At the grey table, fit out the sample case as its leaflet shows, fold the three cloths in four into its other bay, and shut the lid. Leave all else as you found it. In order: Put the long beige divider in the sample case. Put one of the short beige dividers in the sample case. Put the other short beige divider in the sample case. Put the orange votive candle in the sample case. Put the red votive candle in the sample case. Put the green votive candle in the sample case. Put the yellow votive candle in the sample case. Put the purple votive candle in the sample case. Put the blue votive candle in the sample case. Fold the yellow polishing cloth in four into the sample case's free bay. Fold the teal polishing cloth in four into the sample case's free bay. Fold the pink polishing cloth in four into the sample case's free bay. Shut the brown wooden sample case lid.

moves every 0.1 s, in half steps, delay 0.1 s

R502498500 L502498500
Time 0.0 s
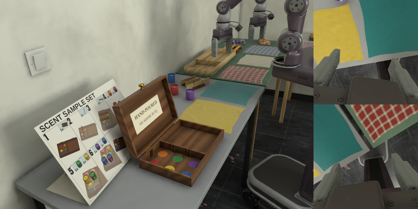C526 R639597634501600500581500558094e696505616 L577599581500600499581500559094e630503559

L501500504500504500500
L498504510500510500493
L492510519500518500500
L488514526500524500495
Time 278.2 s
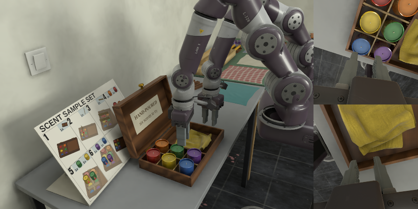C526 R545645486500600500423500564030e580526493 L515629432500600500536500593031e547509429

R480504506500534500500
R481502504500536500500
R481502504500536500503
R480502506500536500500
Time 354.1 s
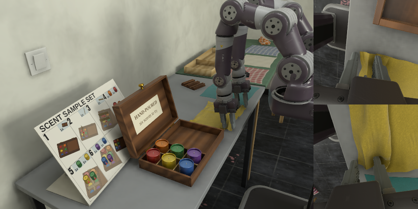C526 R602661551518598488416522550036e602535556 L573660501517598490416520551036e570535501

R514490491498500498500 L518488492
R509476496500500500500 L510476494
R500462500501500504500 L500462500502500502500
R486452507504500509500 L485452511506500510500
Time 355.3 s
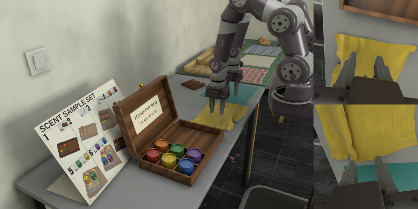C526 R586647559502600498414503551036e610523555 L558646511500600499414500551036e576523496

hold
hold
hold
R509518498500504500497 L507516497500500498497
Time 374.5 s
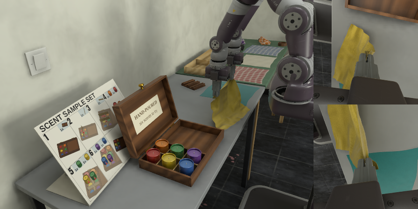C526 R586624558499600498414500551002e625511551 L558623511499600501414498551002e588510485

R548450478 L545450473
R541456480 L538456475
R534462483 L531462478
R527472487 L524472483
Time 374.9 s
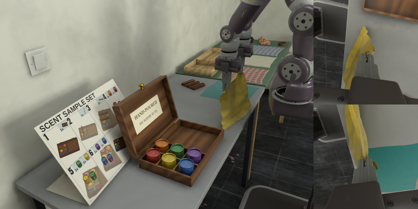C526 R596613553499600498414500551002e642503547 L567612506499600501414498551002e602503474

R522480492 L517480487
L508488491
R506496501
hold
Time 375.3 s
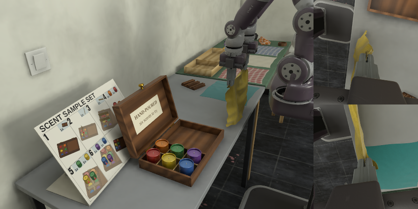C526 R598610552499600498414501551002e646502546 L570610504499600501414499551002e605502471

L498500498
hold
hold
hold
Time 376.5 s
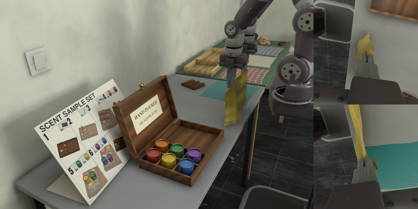C526 R598610552500600498414501551002e646502546 L570610504499600501414499551002e605502471

hold
hold
hold
hold
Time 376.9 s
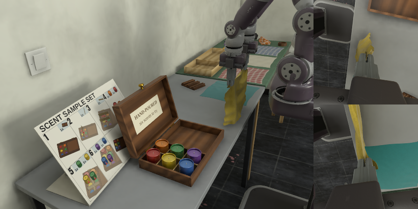C526 R598610552500600498414501551002e646502546 L570610504499600501414499551002e605502471

hold
hold
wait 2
R500500502 L496500499
R490504510 L487504505
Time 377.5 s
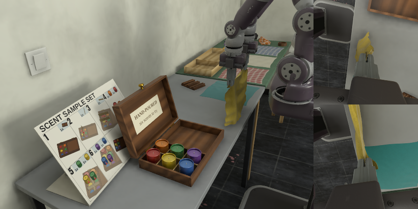C526 R598610552500600498414501551002e645502546 L570610504499600501414499551002e605502471

R476510517 L473510513
R462520526 L458520522
R452526533 L449526528
R450532534 L447534529
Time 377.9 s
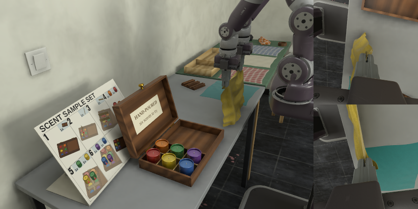C526 R592613555500600497414501551002e640504548 L564613508500600501414500551002e600503475

R452536533 L449538528
R454540531 L451540526
R455542529 L454542525
R457542530 L454542525
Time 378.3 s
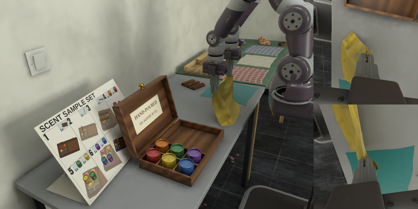C526 R582621562500600497414502551002e627509552 L554621514500600500414500551002e589509484

R457542530 L454542525
R455542529 L453542527
R455544529 L453544527
R457546530 L454546525
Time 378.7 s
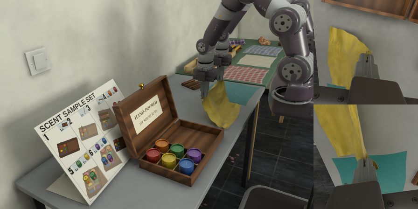C526 R571631568501600497414502551002e613519557 L543631520500600500414500551002e577518493

R459548528 L456548523
R464550525 L460552522
R466554523 L463554521
R466554523 L465554519
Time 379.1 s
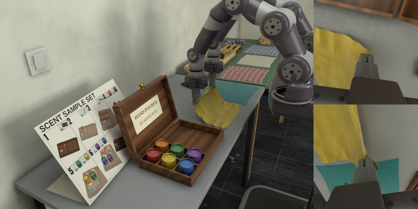C526 R563642573500600498414502551002e605529561 L534642525500600500414500551002e568528499

R466556523 L466556517
R466556523 L464556517
R469554522 L465554519
R471550520 L468550518
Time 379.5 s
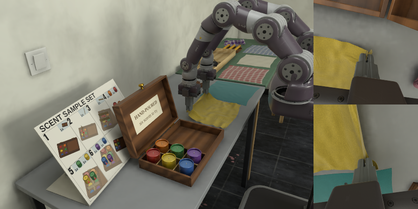C526 R556652577501600497414502551002e599538564 L528652529500600500414500551002e563537503

R473544519 L472546514
R481534514 L479536510
R485526511 L484526507
R492522509 L489522504
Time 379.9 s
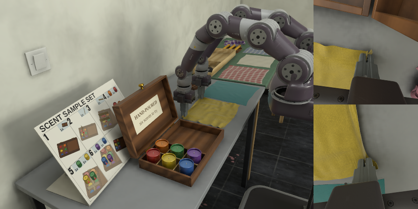C526 R551661580500600498414501551002e594550567 L523661532500600500414500551002e558548506

R494520507502500500510 L491520502500500502510
R494514507 L493516503
R490506506502500500512 L491512504500500500517
R490502506 L489502506
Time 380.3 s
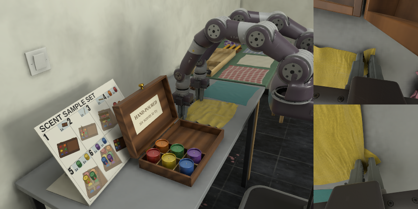C526 R549664582500600498414501551024e592553568 L521664533499600500414499551024e556552507

R489502506500500500510 L490502506500500500510
R489502506 L490502506
R490500506 L490500506
R495490505 L493490505
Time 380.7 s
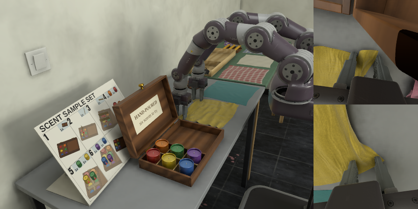C526 R547664583500600498414501551034e592555568 L518664535500600500414500551035e556553507

R498480502 L498480502
R508468493 L509468496
R517464485500500500503 L521464490
R531458478 L534460485
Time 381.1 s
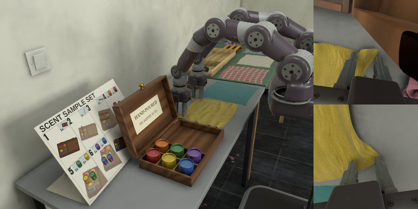C526 R548659582500600498414501551035e593550567 L519658534499600500414499551034e557548506

R541458472 L543458479
R552470466 L555470471
R559488462 L563486464
R562496460 L563496463
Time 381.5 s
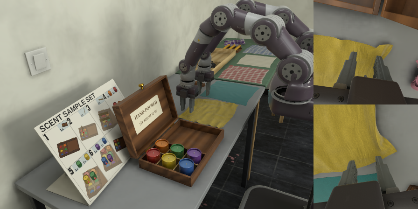C526 R556653577500600499414501551037e597541564 L529653530499600501414499551034e562540504

R559498462 L559498464
R554500467 L554500469
R547500473 L547500473
R535498479 L535500479
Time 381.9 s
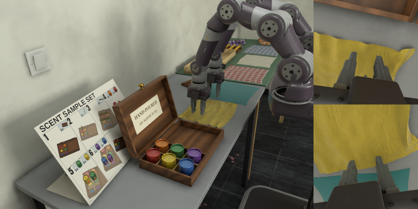C526 R569653569500600499414501551037e602534560 L541652522499600501414499551034e567533501

R526500485 L524498485
R514500493e496492499 L514498493e503498497
R505498497
hold
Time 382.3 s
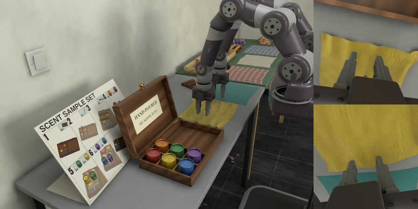C526 R572653567500600499414501551037e602532559 L544652520499600501414499551034e569532501

L502500498
R502500500 L500500500
R496508507 L497508505
R492518517 L491516514
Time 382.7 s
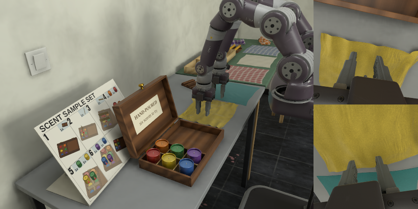C526 R572653567500600498414501551037e602533560 L544653521500600500414499551034e568533501

R487524524 L485524521
R486528526 L485528523
R489532522 L488532518
R492534517 L491532512
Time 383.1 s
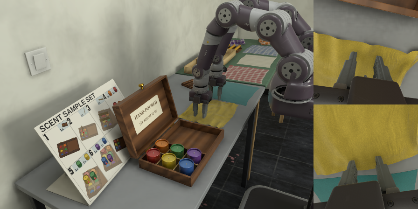C526 R569660572501600498414502551037e599539564 L541659525500600500414500551034e565539505

R496528509 L496528507
R500522502 L500522502
R502510498 L502512500
R504506499500500500497
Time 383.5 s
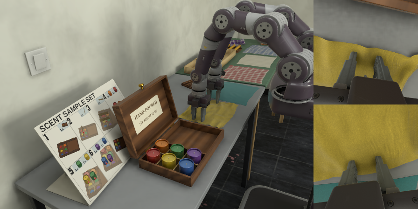C526 R568664573500600499414501551037e597543565 L540664526500600500414499551034e564543507

hold
hold
hold
hold
R502506498500500500493 L502506498502500502492
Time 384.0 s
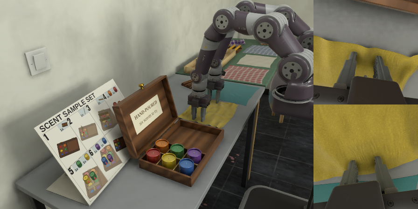C526 R568664574500600499414501551034e597543565 L540664526500600500414500551034e564543507

hold
hold
hold
R504506499498500500492 L500506500500500500493
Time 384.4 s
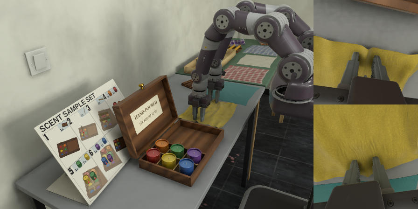C526 R568664574500600499414501551027e597543565 L540664526499600500414499551027e564543507

hold
hold
hold
R502506498500500500493 L502506500502502500493
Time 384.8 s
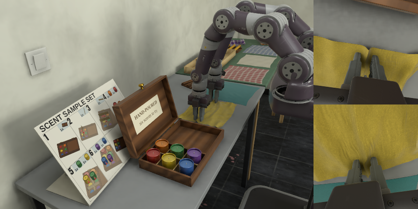C526 R568664574500600499414501551020e597543565 L540664526500600500414500551020e564543507

hold
hold
hold
R502506498498500500495 L500506500502500502495
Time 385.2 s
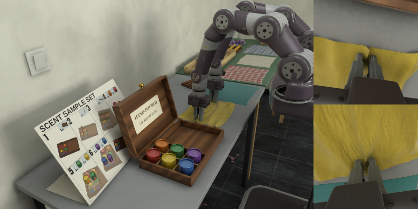C526 R568664574500600499414501551013e597543565 L540664526500600500414500552013e564543507

hold
hold
L502506498500500500500
R504506499500500500495 L502506498500500500495
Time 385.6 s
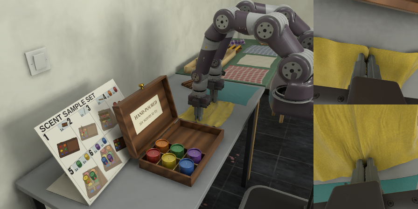C526 R568664574500600499414501551007e597543565 L540664526499600500414499551007e564543507

hold
hold
hold
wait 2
R508494493500504500500 L498492500502504500500
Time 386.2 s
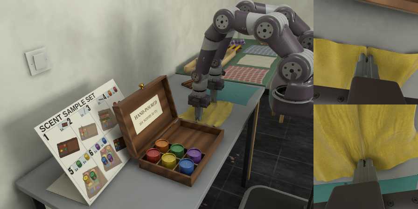C526 R568664574500600499414501551002e597543565 L540664526499600500414499551002e564543507

R510478490500510500500 L496478501502508500500
R516456485500514500500 L494454501500514500500
R521438480498518500500 L494438501500518500500
R524432473498522500500 L494432499500522500500
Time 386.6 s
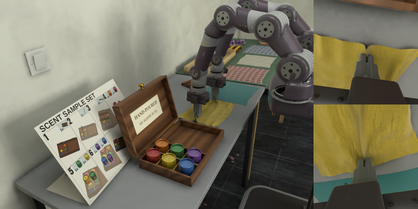C526 R570656571499600499419500559002e601535562 L539656527499600501419499559002e566537504

R524432466500524500500 L490432498500524500500
R525436462500526498500 L488434497498526500500
R525436460498526498500 L488438497498526500500
R526440456498528500500 L490440498500528500500
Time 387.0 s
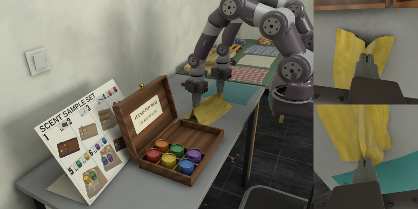C526 R575644565499600499430500571002e607526558 L536644526499600501430499571002e569530501

R527444453498530500500 L493444494500530500500
R528452445498532500500 L496452491500530500500
R528460438498532500500 L496460489498532500500
R529468433498532498500 L499468487498532500500
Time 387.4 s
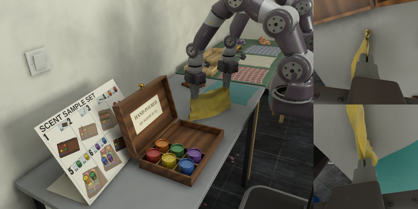C526 R580632553498600499449500586002e618515549 L535632525499600501449499586002e572522496

R529472433498532498500 L501474486500532500500
R527480430498532500500 L503480486500532500500
R525488430498532500500 L505486487500530500500
R524494438498528500500 L505494487500526500500
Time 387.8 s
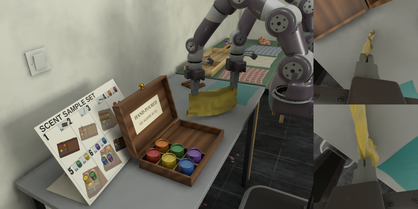C526 R585628540498600499468500595002e622511543 L535628522500600501468499595002e574520494

R520498447498522500500 L506498489500522500500
R515498460498516500500 L506500491500518502500
R510498472498512500500 L505498495500512502500
R507500485 L503498497500506500500
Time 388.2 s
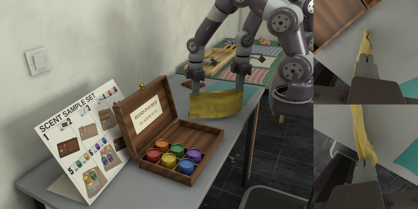C526 R589628531499600499482501598002e625510537 L535627520499600501483499598002e574519492

R503500495500502500500 L502498498
hold
hold
hold
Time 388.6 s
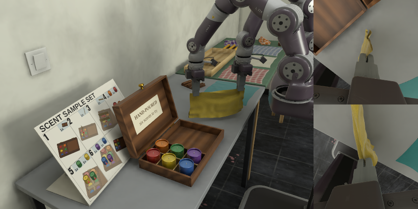C526 R589628529499600499484501599002e625510536 L535627520500600501484499599002e574519492

hold
hold
hold
hold
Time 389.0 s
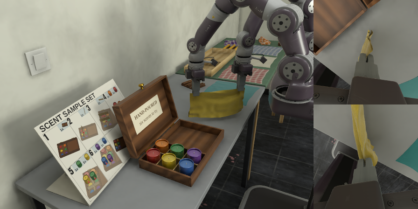C526 R589628529499600499484501599002e625510536 L536627520500600501484499599002e575519492

hold
hold
hold
hold
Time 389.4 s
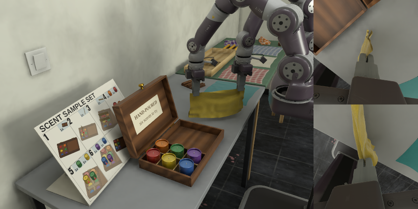C526 R589628529499600499484501599002e625510536 L536627520500600501484499599002e574519492

R501512504 L501512506
R501526513 L499526512
R497536522 L499536522
R498540530 L498540530
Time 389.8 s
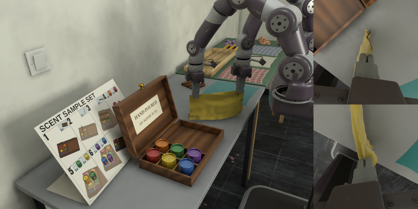C526 R588633532499600499484501599002e621513537 L535632523500600501484499599002e572522495

R496540538 L498540536
R495536542 L497536542
R495534544 L494532546
R494532546 L494532546
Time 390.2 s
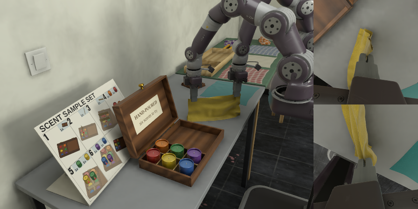C526 R587640539499600499484501599002e616517540 L534640530500600501484499599002e570528500

R496532546 L495532544
R495534544 L497534544
R495534544 L495534544
R495536542 L495536542
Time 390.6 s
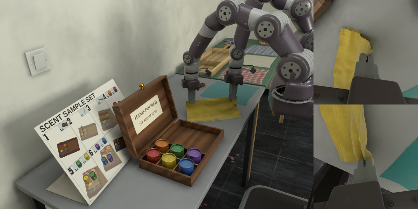C526 R586648550499600499484501599002e609524548 L532648541500600501484499599002e567538509

R495538542 L495536540
R495538540 L495536540
R496536538 L495536540
R496534536 L496536536
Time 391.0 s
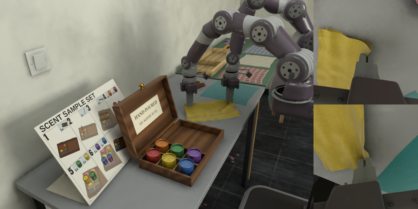C526 R584656557499600499484501599002e605530554 L531655548500600501484499599002e565545513

R498528530 L498528530
R497520524 L499520524
R499512516 L501512516
R499506512500502500518 L499504512500500500518
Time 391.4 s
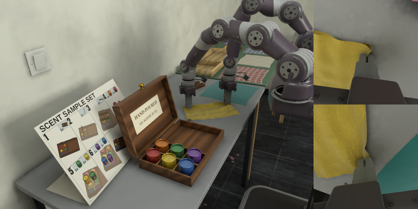C526 R583661563499600499484501599002e602536559 L530661554500600501484499599002e565554517

R499502512 L499500512
R499500516500500500517 L497498516500500500523
R498498520 L498498518
R500498520502500500504 L500496520502500500504
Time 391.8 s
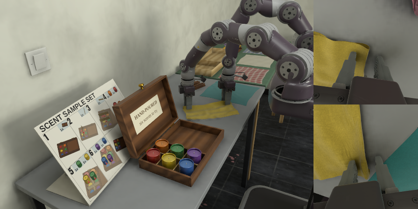C526 R583662567499600498484501599036e602537562 L529661558500600500484500599036e565557519

R500496520 L500498520
R498494520 L497494522
R499486516 L499486516
R500476510 L500474508
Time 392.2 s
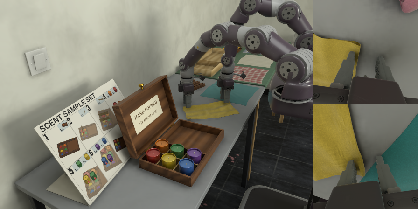C526 R582661572499600499484501599040e603536565 L529660562500600501484499599040e565559521

R502464500 L502464500
R503458495500500500504 L503458495500500500504
R502454492 L502454492
R501454494 L502454492
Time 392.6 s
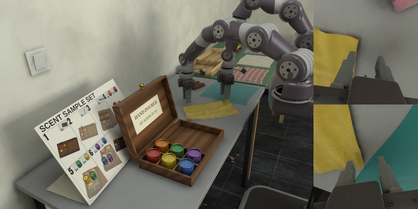C526 R582654572499600499484501599044e606531564 L529654562500600501484499599044e566555520

R501462494 L501460494
R503472495 L501470496
R501484496 L501484496
hold
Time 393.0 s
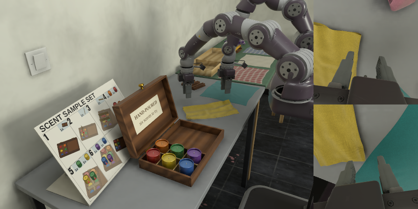C526 R582647571499600499484501599044e611525562 L529646562500600501484499599044e567548518

hold
hold
R498498500500492500500 L504498493500508500500
R496498499500484500503 L507498485500516500500
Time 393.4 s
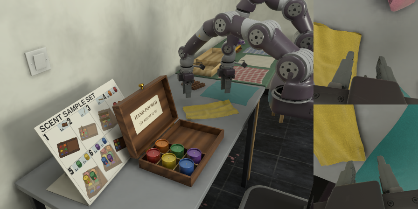C526 R582647571499600499482501598044e610525562 L529646561500600501486499599044e567548518

R492500498500478500500 L511500478500524500500
R488500497500472500500 L512500472500528500503
R488500497500466500500 L513500468500532500500
R488500497502464500500 L513500466500536502500
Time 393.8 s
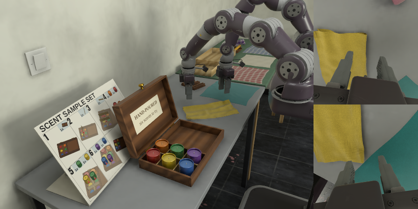C526 R580647571499600498463501593047e609526561 L531647556500600501505499600047e567544516

R486500497502464500500 L515500467500536502500
R488500497500466500503 L515500467500536500500
R488500497500466500500 L513500466500534500500
R486500497500464500500 L513500468500534500503
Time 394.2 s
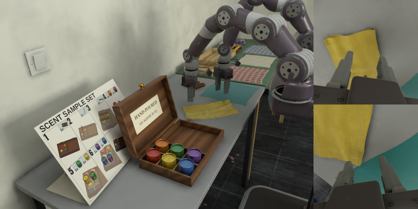C526 R577647570500600499440501580050e608527561 L534647549500600501531499595047e568540512

R486500497500464500500 L513500468498536500500
R488500497500466502500 L515500468500536500500
R486502497500466502500 L519502469500534500500
R484502497500464500500 L522502472500534500500
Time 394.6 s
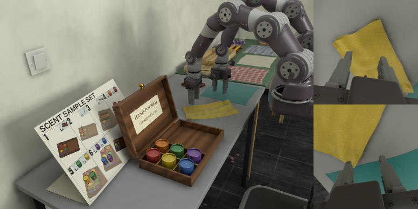C526 R574648570500600498422501562050e606529561 L537647543500600502555499584050e569537510

R481504494502464500500 L526504475498536500500
R479506493502466500500 L529506478498536500500
R477506493500466500500 L533506480500534500500
R477504493500464500500 L535506481500534500500
